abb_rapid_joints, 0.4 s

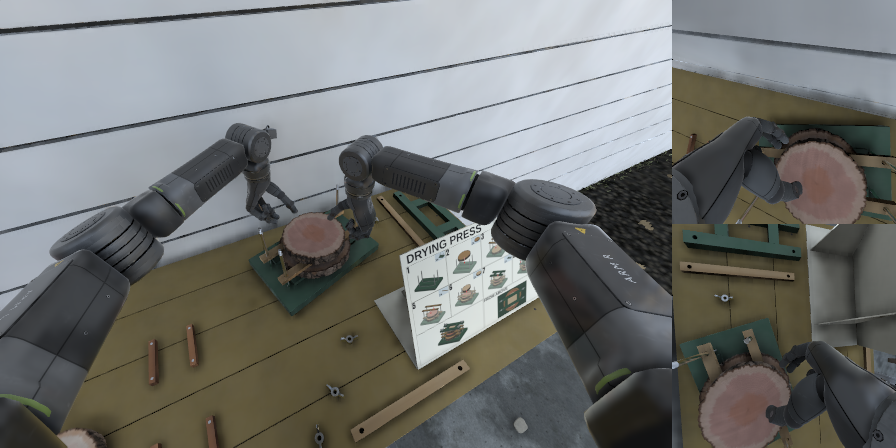R joints 78 17 -85 71 79 -87 160, 543 -38 173, 17 59 -79, -22 -76 -61, 60, tips 15 9 124, 24 84 125, 6 84 125, -10 41 66, -22 39 60. L joints 72 18 -67 55 66 -93 108, 590 122 175, -14 -59 -79, -20 -77 61, 60, tips 15 -9 125, 24 -84 126, 6 -84 125, -10 -40 66, -21 -39 59. Torso joints 393. Base. Camera 74 -3 684, 68 -3 -73, -4 -100 0
T_ROB_R: MoveAbsJ [78.2,17.4,-85.2,71.3,79.4,-86.8,159.9], vmax, fine, tool0;
T_ROB_R: g_MoveTo 59.8;
T_ROB_R: Set_thumb [15.3,9.5,124.4];
T_ROB_R: Set_index [23.9,84.4,125.2];
T_ROB_R: Set_middle [6.4,84.1,125.0];
T_ROB_R: Set_ring [-9.8,40.6,66.1];
T_ROB_R: Set_little [-21.6,39.1,59.6];
T_ROB_L: MoveAbsJ [71.9,18.1,-66.6,54.9,66.2,-92.9,107.9], vmax, fine, tool0;
T_ROB_L: g_MoveTo 60.0;
T_ROB_L: Set_thumb [15.4,-9.3,124.8];
T_ROB_L: Set_index [24.1,-84.4,125.7];
T_ROB_L: Set_middle [6.3,-84.2,125.3];
T_ROB_L: Set_ring [-9.7,-39.8,66.2];
T_ROB_L: Set_little [-20.9,-38.5,59.2];
Set_torso [392.5];
Set_base [0.0,0.0,0.0];

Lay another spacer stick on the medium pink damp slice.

T_ROB_R: MoveAbsJ [81.2,17.9,-85.0,72.7,81.8,-89.0,160.6], vmax, fine, tool0;
T_ROB_R: g_MoveTo 59.5;
T_ROB_R: Set_thumb [15.3,10.0,124.4];
T_ROB_R: Set_index [23.8,84.4,125.7];
T_ROB_R: Set_middle [6.5,84.1,124.8];
T_ROB_R: Set_ring [-9.9,40.9,66.2];
T_ROB_R: Set_little [-21.1,39.1,59.0];
T_ROB_L: MoveAbsJ [73.9,19.1,-65.6,57.8,67.1,-96.4,109.6], vmax, fine, tool0;
T_ROB_L: g_MoveTo 59.7;
T_ROB_L: Set_thumb [15.3,-9.3,124.8];
T_ROB_L: Set_index [24.0,-84.3,125.7];
T_ROB_L: Set_middle [6.3,-84.4,125.3];
T_ROB_L: Set_ring [-9.7,-39.8,65.3];
T_ROB_L: Set_little [-20.6,-38.6,59.3];
